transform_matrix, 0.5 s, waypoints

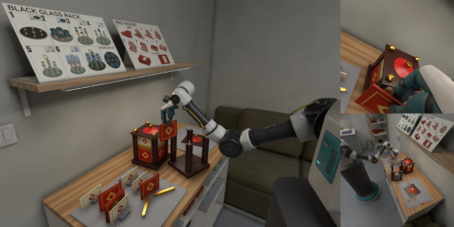R 597 -401 340, 0 0 -100, 84 -54 0, 0, tips 15 40 124, 24 55 125, 5 54 125, -10 43 56, -22 42 50. Base. Camera 349 495 724, 24 -91 -33, -97 -25 0
matrix: 0.536 0.844 -0.002 0.597 0.844 -0.536 0.002 -0.401 0.001 -0.003 -1.000 0.340; gripper: 0.000; thumb: 0.015 0.040 0.124; index: 0.024 0.055 0.125; middle: 0.005 0.054 0.125; ring: -0.010 0.043 0.056; little: -0.022 0.042 0.050
base: 0.000 0.000 0.000

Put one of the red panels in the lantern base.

matrix: 0.579 0.815 0.017 0.573 0.815 -0.579 -0.016 -0.513 -0.003 0.023 -1.000 0.402; thumb: 0.017 0.057 0.118; index: 0.022 0.046 0.121; middle: 0.005 0.046 0.121; ring: -0.010 0.043 0.055; little: -0.021 0.041 0.051
